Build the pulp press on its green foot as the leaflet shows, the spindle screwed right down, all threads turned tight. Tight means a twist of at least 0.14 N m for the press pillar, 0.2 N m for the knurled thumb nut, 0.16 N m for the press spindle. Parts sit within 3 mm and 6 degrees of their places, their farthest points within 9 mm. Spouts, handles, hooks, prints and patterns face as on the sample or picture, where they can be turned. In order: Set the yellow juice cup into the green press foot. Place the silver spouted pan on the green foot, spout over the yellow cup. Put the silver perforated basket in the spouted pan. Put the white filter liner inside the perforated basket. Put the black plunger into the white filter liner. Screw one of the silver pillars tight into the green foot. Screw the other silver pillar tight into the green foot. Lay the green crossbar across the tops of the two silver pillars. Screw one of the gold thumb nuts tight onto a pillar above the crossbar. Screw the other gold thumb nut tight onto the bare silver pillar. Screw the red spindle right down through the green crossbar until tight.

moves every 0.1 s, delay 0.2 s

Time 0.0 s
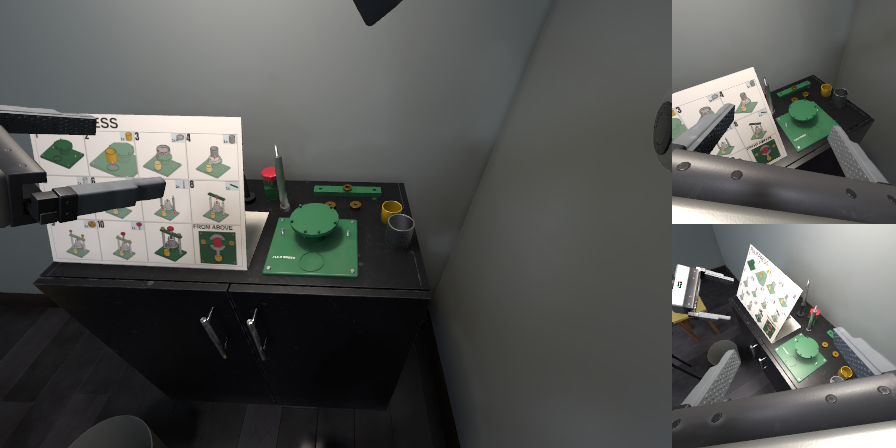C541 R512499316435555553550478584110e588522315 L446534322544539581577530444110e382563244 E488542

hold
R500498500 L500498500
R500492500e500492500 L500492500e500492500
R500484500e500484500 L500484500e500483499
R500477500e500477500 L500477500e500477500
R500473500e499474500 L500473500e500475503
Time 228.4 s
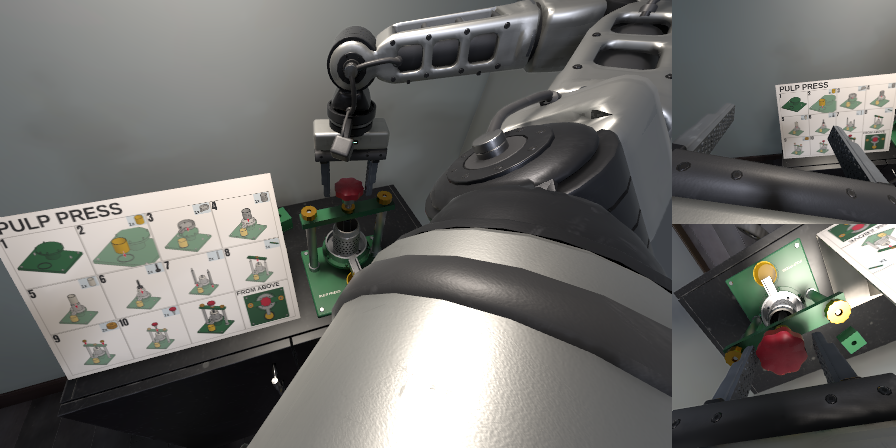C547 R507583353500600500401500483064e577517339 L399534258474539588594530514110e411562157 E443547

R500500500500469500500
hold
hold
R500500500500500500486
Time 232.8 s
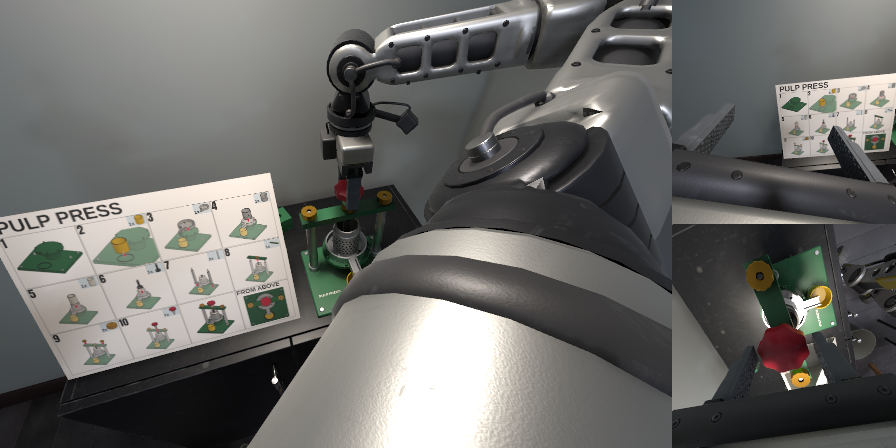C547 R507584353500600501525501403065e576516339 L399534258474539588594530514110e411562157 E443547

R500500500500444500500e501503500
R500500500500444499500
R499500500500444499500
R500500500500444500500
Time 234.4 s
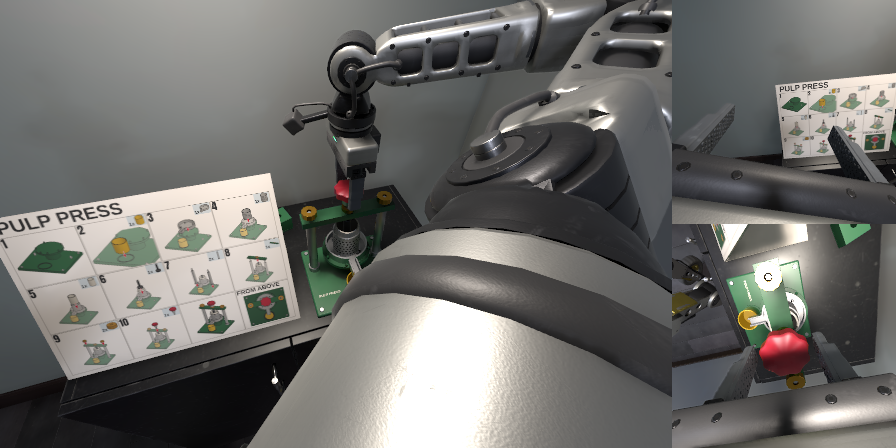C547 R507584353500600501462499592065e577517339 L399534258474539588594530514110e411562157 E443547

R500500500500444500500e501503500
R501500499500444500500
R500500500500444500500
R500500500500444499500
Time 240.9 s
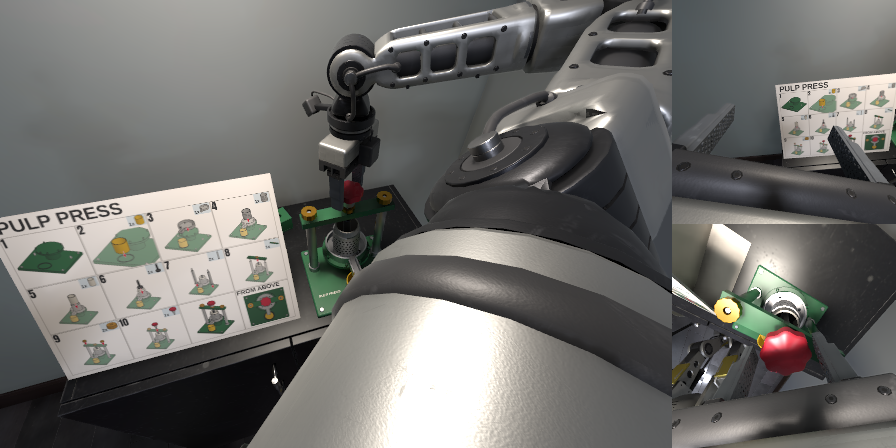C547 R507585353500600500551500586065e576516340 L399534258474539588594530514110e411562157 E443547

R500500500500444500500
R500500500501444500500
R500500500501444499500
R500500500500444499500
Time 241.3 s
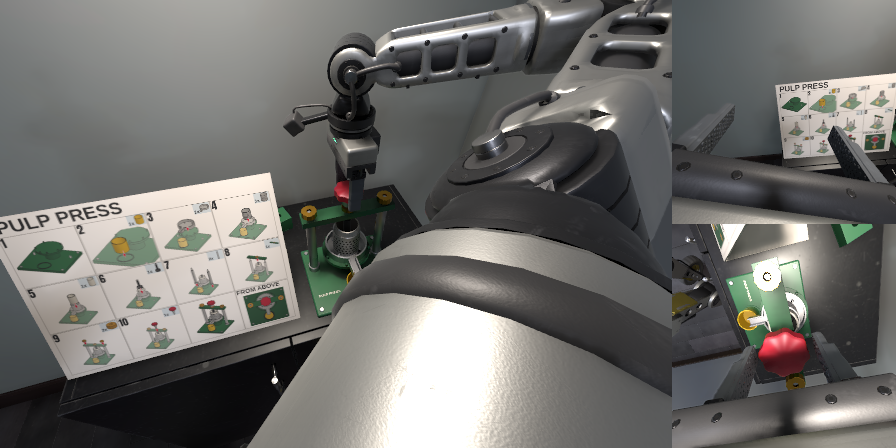C547 R507585353500600500471500596065e577517339 L399534258474539588594530514110e411562157 E443547

R500500500500444499500
R500500500500444500500
R500500500500444500500
R500500500500444500500
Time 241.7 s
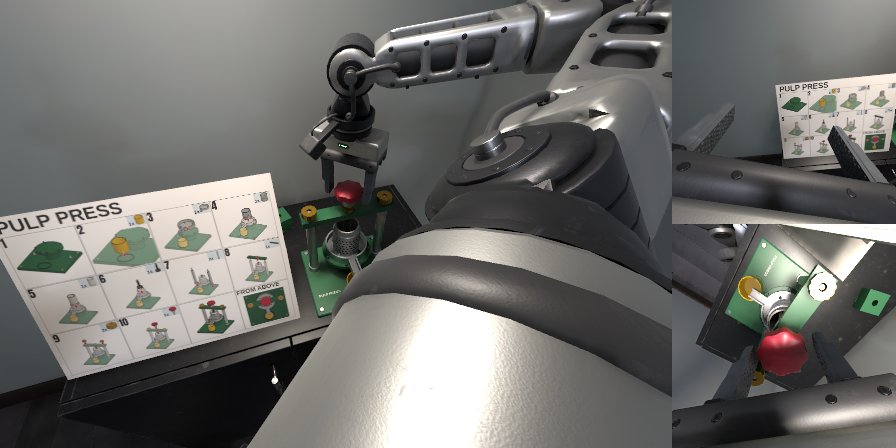C547 R507585353500600501410500544065e577517340 L399534258474539588594530514110e411562157 E443547

R500500500500444499500
R500500500500445499500e501504501
R500500500500459500500
R500500500500480500500
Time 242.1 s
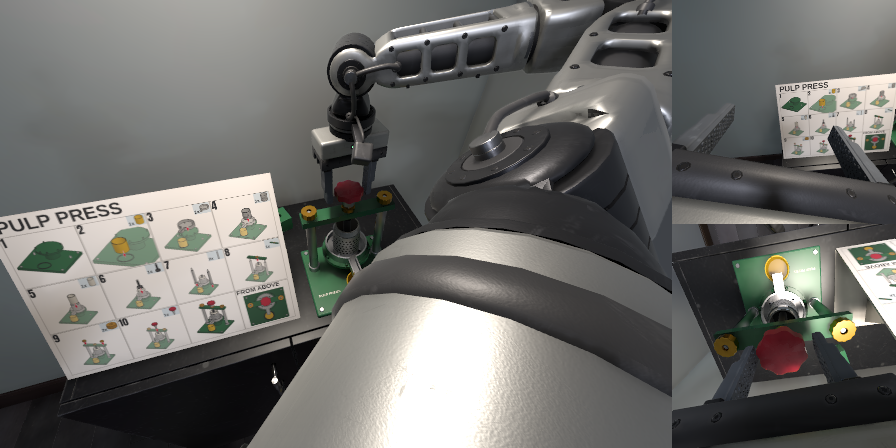C547 R507585353500600500411500455065e577517339 L399534258474539588594530514110e411562157 E443547

hold
R500500500500500500486
hold
hold
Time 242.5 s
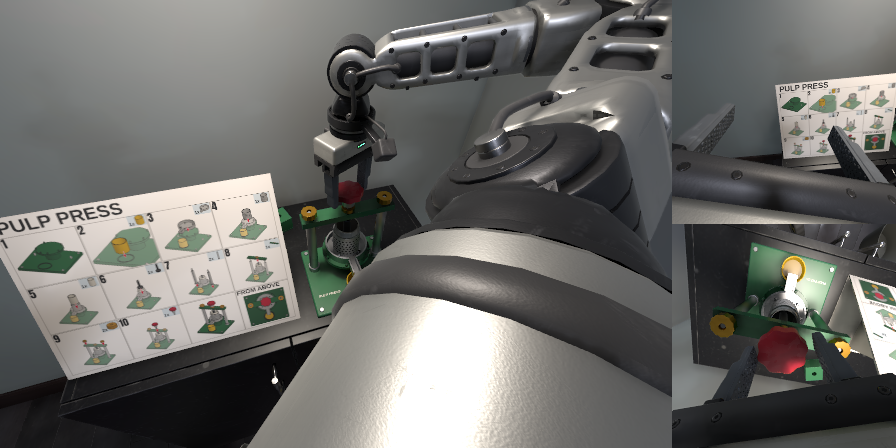C547 R507585353500600500427500432062e577518340 L399535258474539588594530514110e411562157 E443547

R499500499500514500500
R499500499500536501500
R499500499500551501500
R499500499500556501500
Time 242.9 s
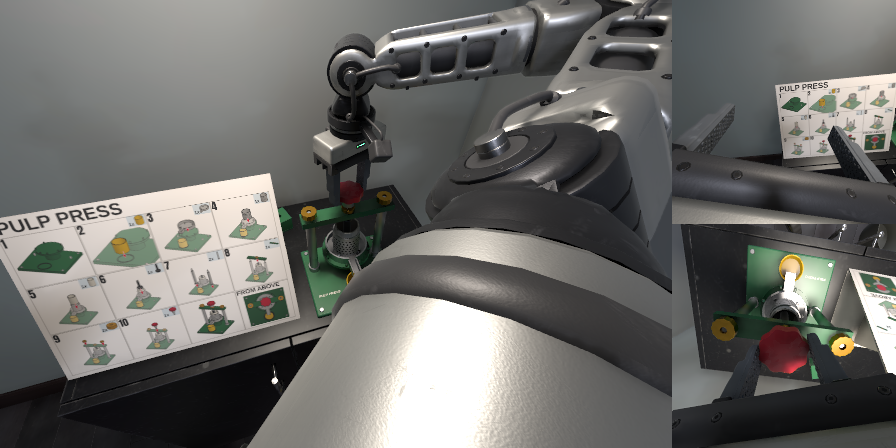C547 R507585353500600501418501443054e577518339 L399534258474539588594530514110e411562157 E443547

R498500498499557501500
R498500498500557501500
R498500498500557501500
R498500499500556502500e501501499
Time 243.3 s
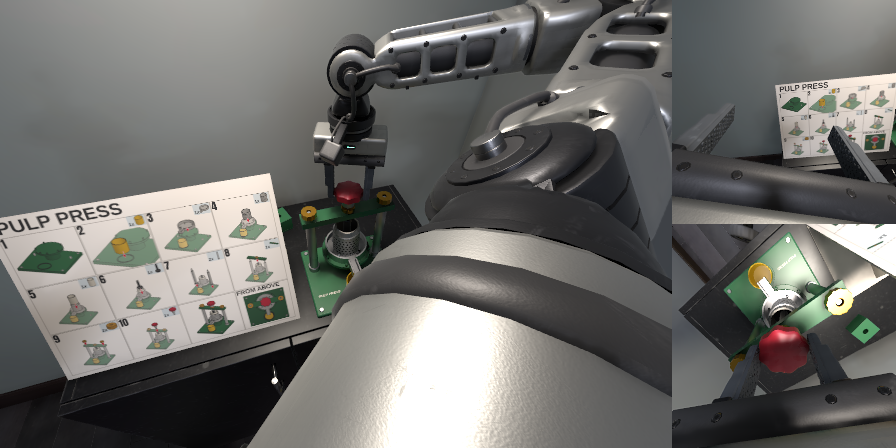C547 R507585353501600501402501521054e576517339 L399534258474539588594530514110e411562157 E443547

R497500499500556502500
R497501499500557502500
R497501499500557502500
R497501499501556502500
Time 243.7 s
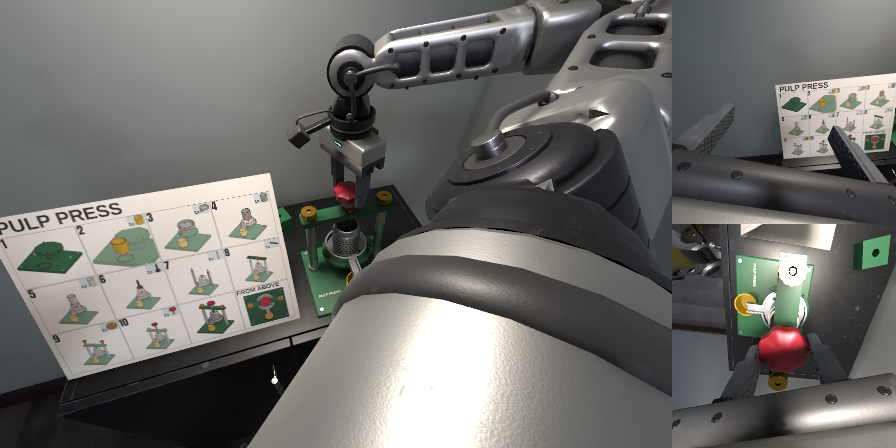C547 R507585353501600500449500586054e576517340 L399534258474539588594530514110e411562157 E443547

R497501499501556502500
R497501500501557502500
R497501500501557501500e499503501
R497501500501556501500
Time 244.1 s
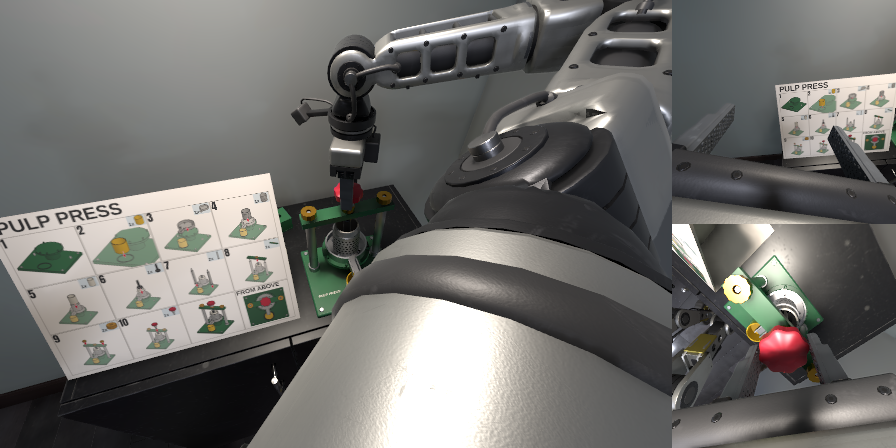C547 R507586353501600500528500596054e576516339 L399534258474539588594530514110e411562157 E443547

R497501500501556501500
R497501500501557501500
R497501501501557501500
R498501501501556500500
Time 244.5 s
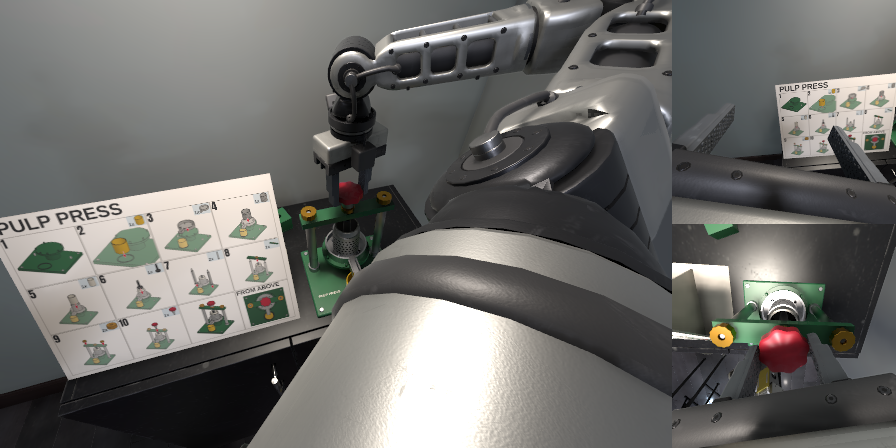C547 R507586352500600500590500544054e576517340 L399534258474539588594530514110e411562157 E443547

R498501501501556500500
R498501501501557501500
R498501501500557501500e501503500
R498501501500557500500
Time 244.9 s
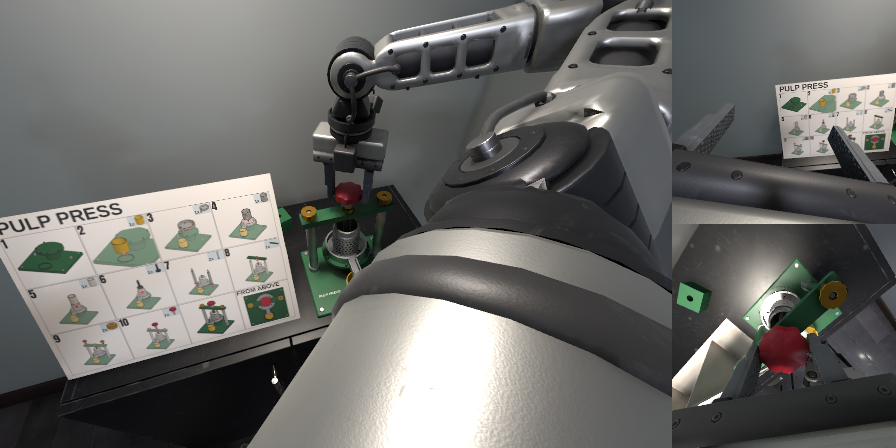C547 R507586353500600500594500465054e576516340 L399534258474539588594530514110e411562157 E443547

R499501500501556501500
R499501500501556501500
R499501500500542501500
R499500500500520501500
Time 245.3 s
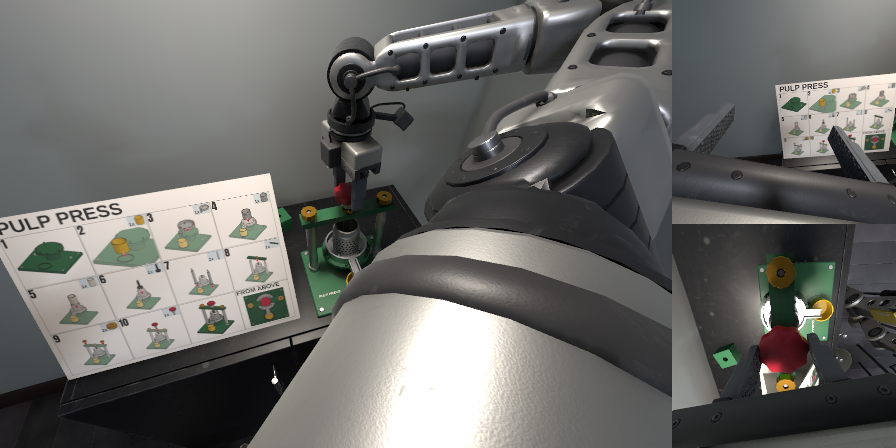C547 R507586353500600500537500407054e576517340 L399534258474539588594530514110e411562157 E443547

hold
hold
R499500500500500500511
hold
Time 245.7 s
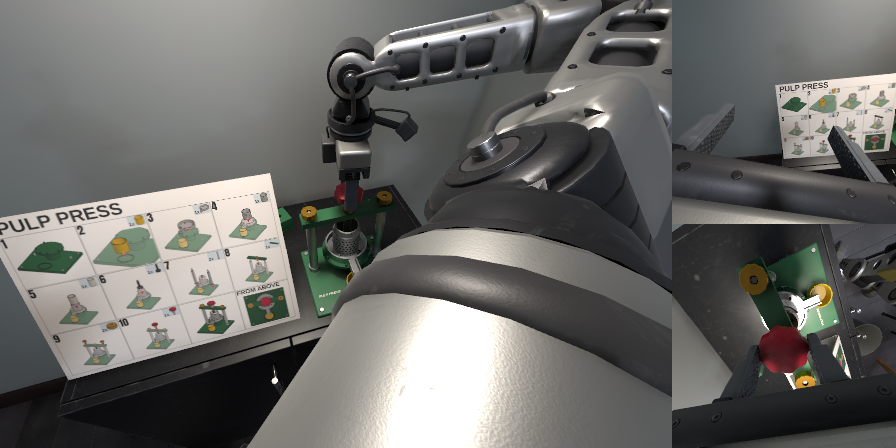C547 R507586353500600500510500401054e576516340 L399534258474539588594530514110e411562157 E443547

hold
hold
R501500500500495500500
R500500500500475500500
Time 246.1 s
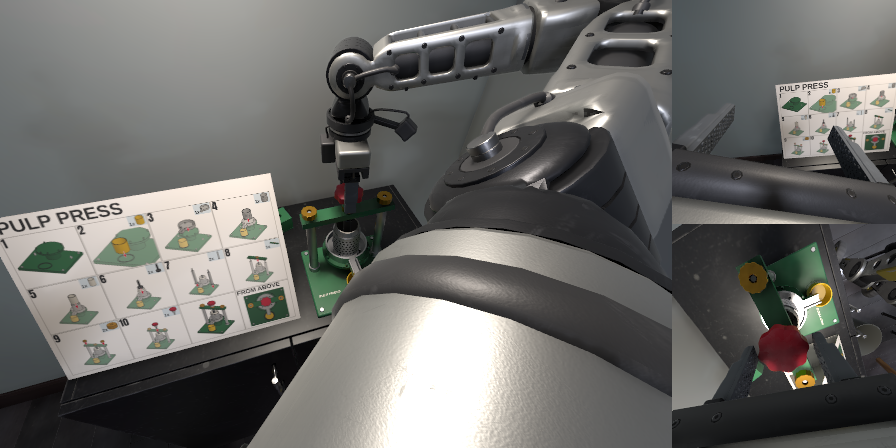C547 R507586353500600500510500400065e576517340 L399534258474539588594530514110e411562157 E443547

R500500500500455500500
R500500500500446500500
R500500500500444500500
R500500500501444500500
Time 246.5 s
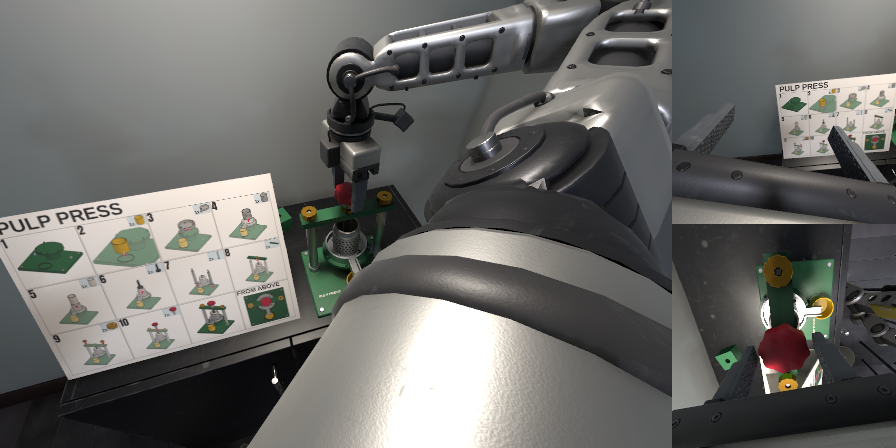C547 R507586353500600500552500415065e576516340 L399534258474539588594530514110e411562157 E443547

R500500500501444500500e500504500
R500500500500444500500
R500500500500444500500
R500501500500444499500
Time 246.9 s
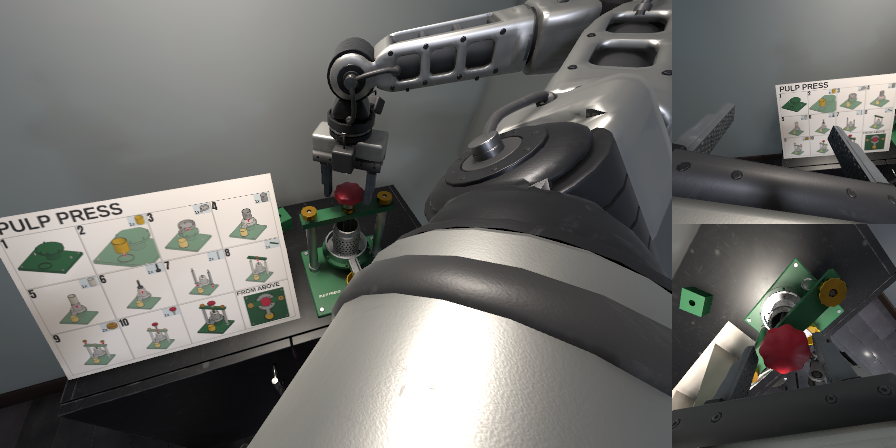C547 R507586353500600501598500480065e576517340 L399534258474539588594530514110e411562157 E443547

R500500500500444499500
R500500500500444500500
R500500500500444500500
R500500500500444500500
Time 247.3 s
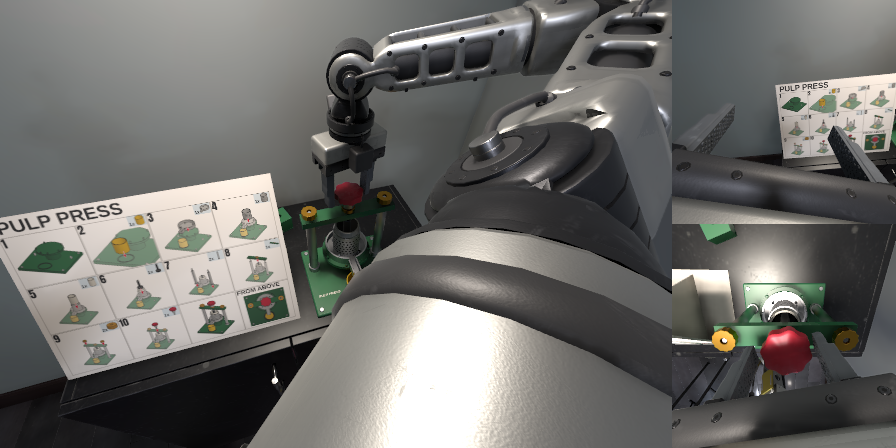C547 R507586353500600500581500558065e576517340 L399535258474539588594530514110e411562157 E443547

R500500500500444500500
R500500500500444500500
R500500500500444500500e501503500
R500500500500444500500
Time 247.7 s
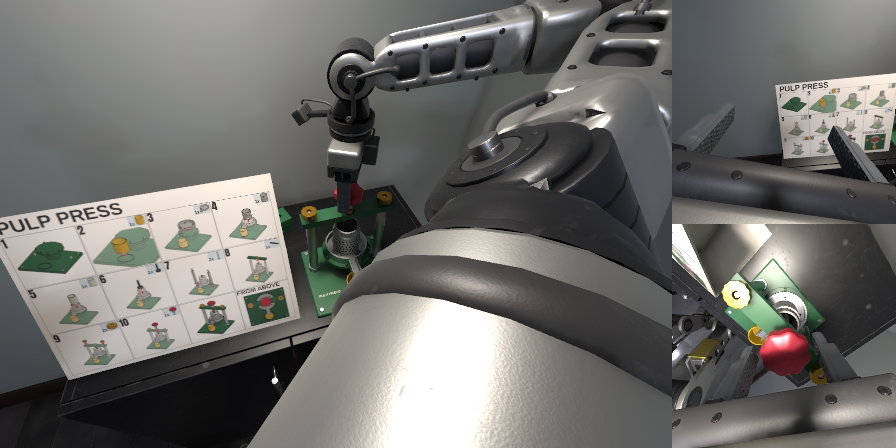C547 R507586353500600500512500599065e576517340 L399535258474539588594530514110e411562157 E443547

R500500500501444500500
R500500500501444500500
R500500500500444499500
R500500500500444499500
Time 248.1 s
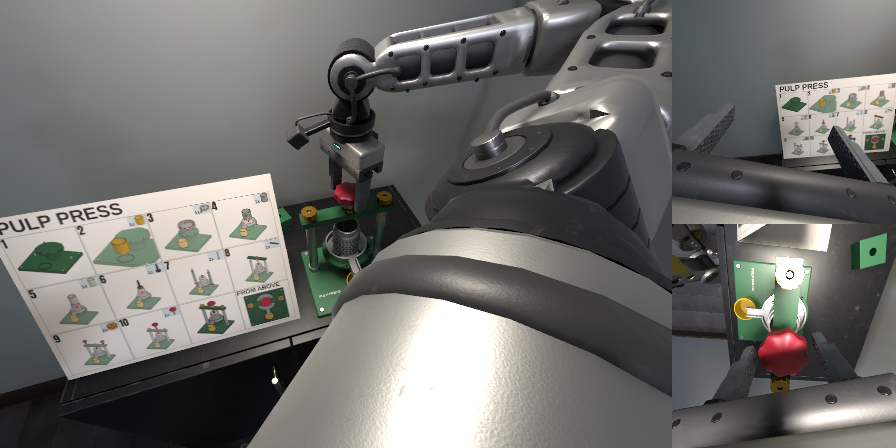C547 R507586353500600500444499583065e577517340 L399535258474539588594530514110e411562157 E443547

R500500500500444500500
R500500500500444500500
R500500500500444499500e500504501
R500500500500444499500
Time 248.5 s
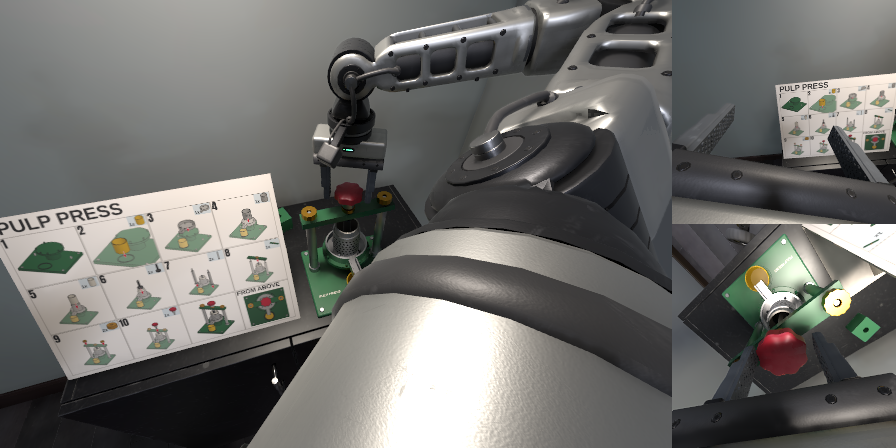C547 R507586353500600500400499504065e577517340 L399535258474539588594530514110e411562157 E443547

R500500500500450500500
R500500500500469500500
hold
hold
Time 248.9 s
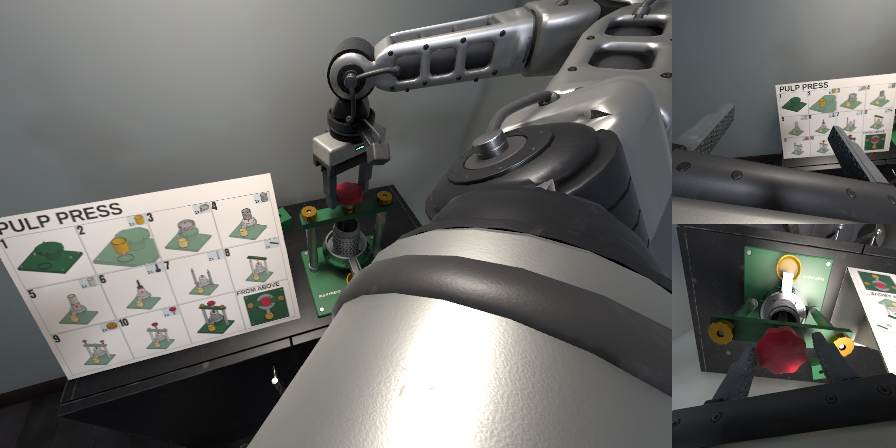C547 R507586353500600500424500435065e577518340 L399534258474539588594530514110e411562157 E443547

R500500500500500500486
hold
R499500499
hold
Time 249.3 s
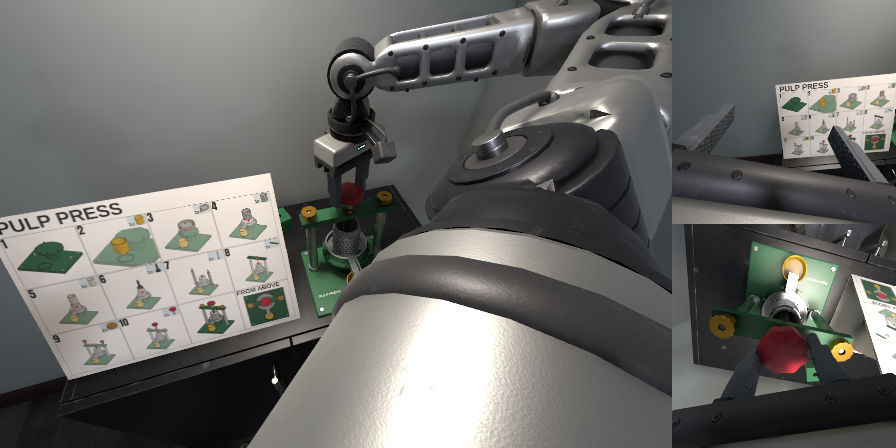C547 R507586353500600501427500432053e576518340 L399534258474539588594530514110e411562157 E443547

R499500499500506500500
R499500499500526501500
R499500499500545501500
R499500499500554501500
